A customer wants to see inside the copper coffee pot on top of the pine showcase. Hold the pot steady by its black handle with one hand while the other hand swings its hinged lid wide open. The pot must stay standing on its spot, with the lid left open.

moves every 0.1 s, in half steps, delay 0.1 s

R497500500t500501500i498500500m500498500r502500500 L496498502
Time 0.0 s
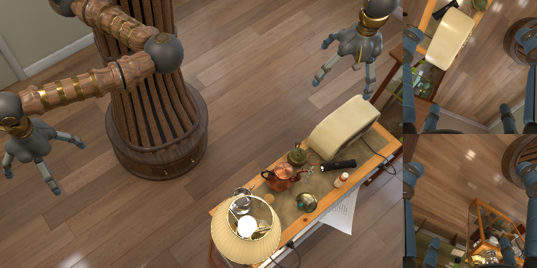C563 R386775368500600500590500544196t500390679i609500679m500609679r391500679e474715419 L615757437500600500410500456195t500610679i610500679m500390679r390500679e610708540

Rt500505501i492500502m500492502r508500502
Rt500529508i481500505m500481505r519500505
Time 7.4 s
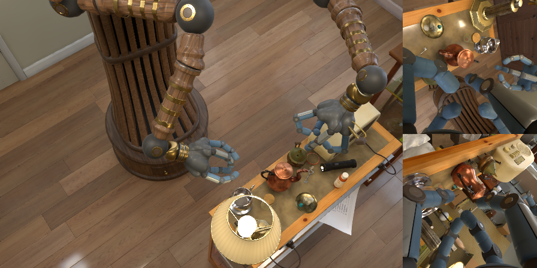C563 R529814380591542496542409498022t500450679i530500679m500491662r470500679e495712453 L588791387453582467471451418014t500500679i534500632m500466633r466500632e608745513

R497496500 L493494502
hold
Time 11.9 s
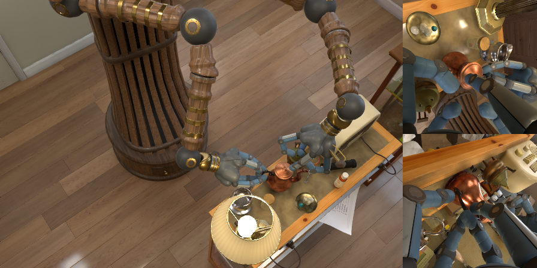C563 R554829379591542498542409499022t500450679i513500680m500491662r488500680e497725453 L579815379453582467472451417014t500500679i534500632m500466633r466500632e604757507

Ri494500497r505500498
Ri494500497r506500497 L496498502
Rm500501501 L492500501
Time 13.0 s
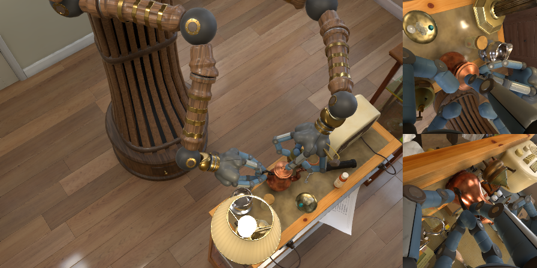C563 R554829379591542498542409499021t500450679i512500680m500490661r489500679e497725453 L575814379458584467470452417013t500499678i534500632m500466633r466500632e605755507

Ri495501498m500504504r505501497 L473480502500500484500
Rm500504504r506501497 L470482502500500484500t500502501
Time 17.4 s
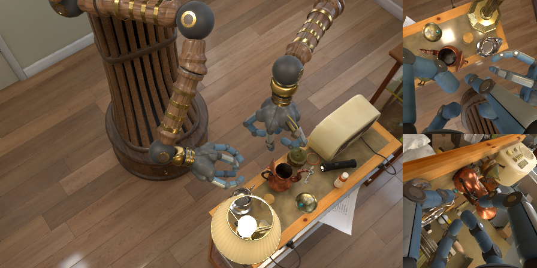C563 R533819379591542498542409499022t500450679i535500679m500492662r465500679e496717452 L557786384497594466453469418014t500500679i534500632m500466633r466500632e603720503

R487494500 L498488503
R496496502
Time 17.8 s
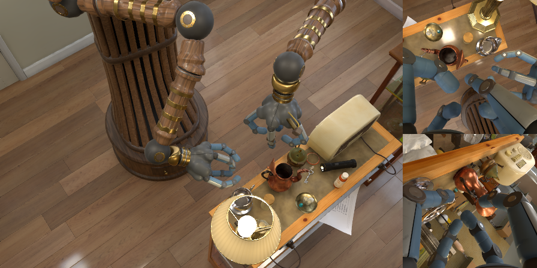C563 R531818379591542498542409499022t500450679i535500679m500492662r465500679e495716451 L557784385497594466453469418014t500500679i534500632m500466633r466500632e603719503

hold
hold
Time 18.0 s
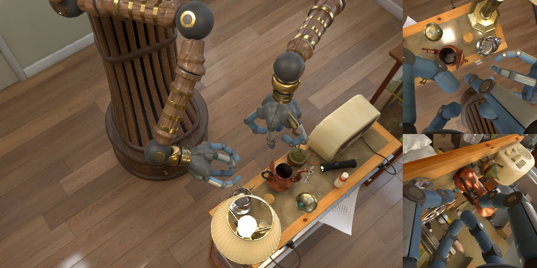C563 R531818379591542498542409499022t500450679i535500679m500492662r465500679e495716451 L557784385497594466453469418014t500500679i534500632m500466633r466500632e603719503

hold
hold
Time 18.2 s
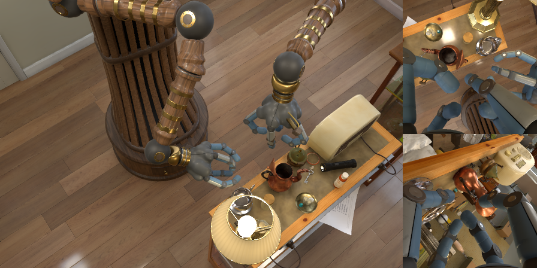C563 R531818379591542498542409499022t500450679i535500679m500492662r465500679e495716451 L557784385497594466453469418014t500500679i534500632m500466633r466500632e603719503

hold
hold
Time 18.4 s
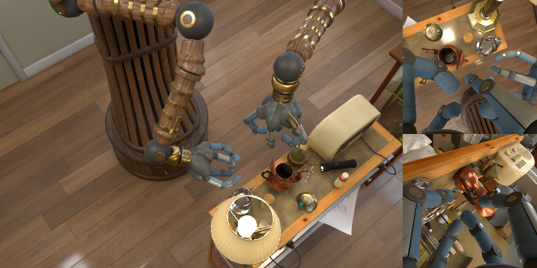C563 R531818379591542498542409499022t500450679i535500679m500492662r465500679e495716451 L557784385497594466453469418014t500500679i534500632m500466633r466500632e603719503

done
